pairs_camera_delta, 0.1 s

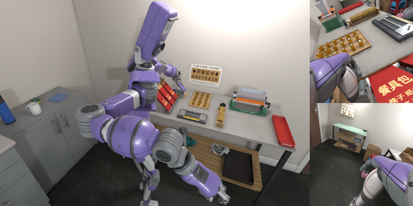R 160 269 522, 16 70 69, 82 30 -49, 88, tips 15 -5 124, 24 98 126, 6 98 125, -10 40 66. L 245 -74 1688, -29 86 42, -89 -41 21, 6, tips 18 -32 107, 18 -62 108, 6 -43 74, -10 -40 66. Base. Camera 881, -1 -84 -54

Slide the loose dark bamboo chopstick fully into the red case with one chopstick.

R: position x=+0 y=+0 z=+0 grip=+1 thumb thumb_x=+0 thumb_y=+0 thumb_z=+0 index index_x=+0 index_y=+1 index_z=+0 middle middle_x=+0 middle_y=+0 middle_z=+0 ring ring_x=+0 ring_y=+0 ring_z=+0 | L: position x=-1 y=+1 z=+1 grip=-1 thumb thumb_x=+0 thumb_y=-1 thumb_z=+0 index index_x=+0 index_y=+1 index_z=+0 middle middle_x=+0 middle_y=+0 middle_z=+0 ring ring_x=+0 ring_y=+0 ring_z=+0 | base forward=+0 left=+0 turn_left=+0.0
